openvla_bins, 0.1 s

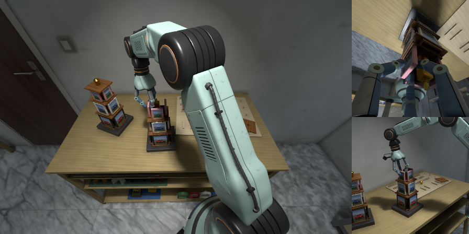R -124 -59 690, 9 81 57, 100 -9 -2, 21, tips 0 -21 147, 14 8 146, -15 9 146. Base. Head -34 47. Camera 764, 0 -68 -74

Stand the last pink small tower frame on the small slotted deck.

128 128 128 128 128 128 36 128 128 128 128 128 128 128 128 128 128 128 128 128 128
